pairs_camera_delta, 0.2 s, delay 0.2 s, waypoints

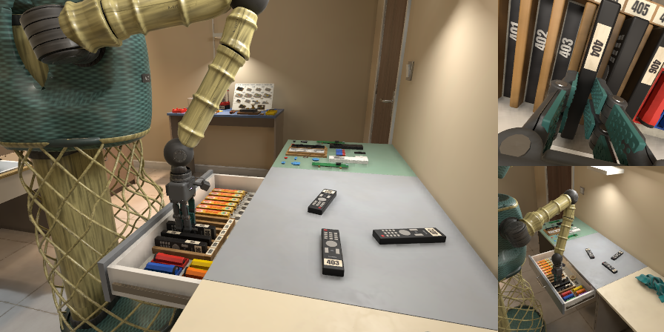R -202 179 948, 2 95 32, -25 31 -92, 20. Base. Camera 1214, -1 -95 -31

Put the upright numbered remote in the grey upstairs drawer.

position x=+0 y=+5 z=+1 grip=-8 | base forward=+0 left=+0 turn_left=+0.0
